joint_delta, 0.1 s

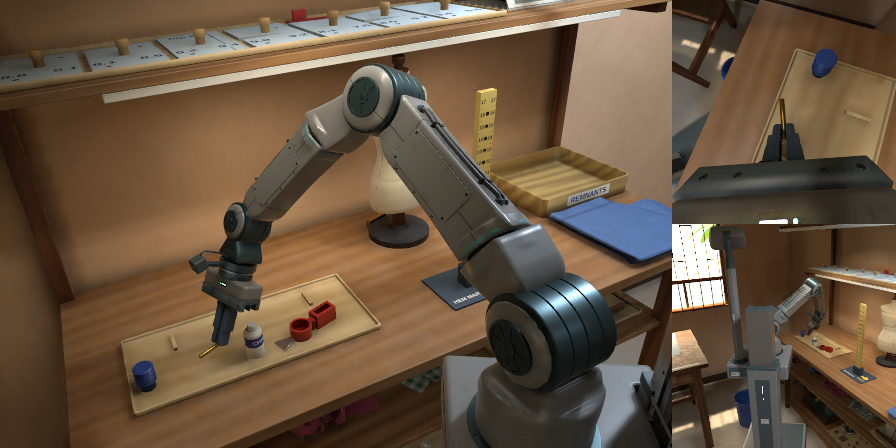R joints 55 54 30 93 6 38 -99, 574 -229 862, 25 39 -89, 85 -53 1, 6. Torso joints 551. Base. Camera 216 526 1533, 14 -86 -48, -99 -13 -6

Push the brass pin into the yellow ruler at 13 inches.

R563421507579543480535494 B500500500
